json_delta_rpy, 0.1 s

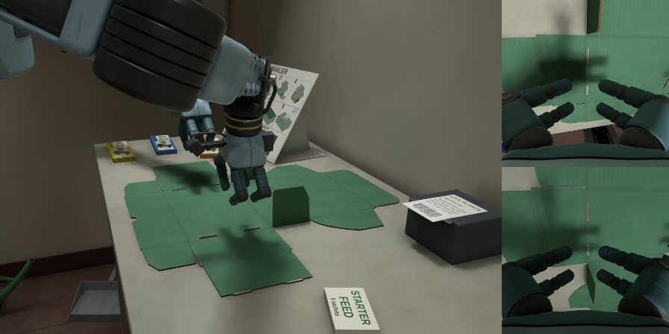R 430 -129 76, 1 18 -98, -1 98 18, 30, tips 19 -23 109, 19 23 109, -19 23 109, -19 -23 109. L 427 149 77, 2 -18 -98, 1 -98 18, 30, tips 19 23 109, 19 -23 109, -19 -23 109, -19 23 109. Base. Camera 193 -816 391, 33 88 -33, 94 -35 1

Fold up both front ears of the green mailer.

{"right": {"position": {"x": -19.2, "y": -10.0, "z": -5.7}}, "left": {"position": {"x": -19.5, "y": 9.5, "z": -6.2}}}
